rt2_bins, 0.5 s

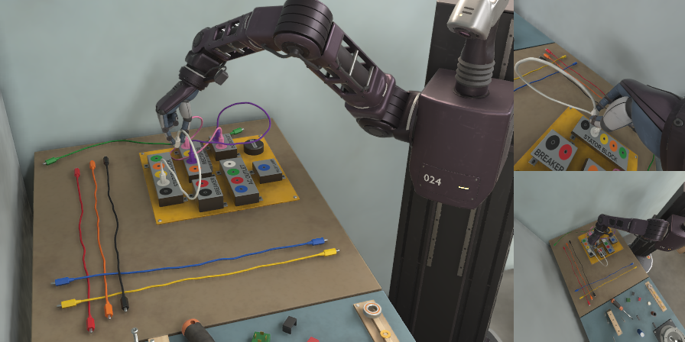R 303 -526 160, 13 15 -98, 77 -64 1, 1, tips 13 29 104, 13 49 106, 6 38 53, -9 36 47, -18 35 42. Base. Camera 1227 183 829, -73 -41 -55, -48 88 -1

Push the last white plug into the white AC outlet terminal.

0 77 140 133 162 99 71 253 128 128 128 128 128 128 128 128 128 128 128 128 128 128 128 128 128 128
